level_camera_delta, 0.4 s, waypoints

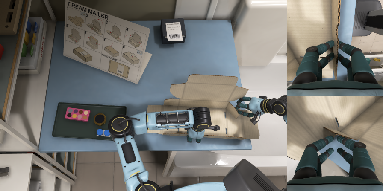R 445 1252 510, -51 81 29, -71 -59 39, 7, tips 19 -11 131, 19 12 131, -19 13 131, -19 -12 131. L 219 1253 377, 0 100 0, -6 0 -100, 0, tips 18 5 130, 19 -8 130, -19 -7 130, -19 5 130. Base. Camera 2159, 0 91 41, 100 0 0

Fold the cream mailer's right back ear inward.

R433509481500472500493t500506500i500493500m500494500r500507500 L500500501500500500501t500480488i500530480m500531479r500470479 B500500500
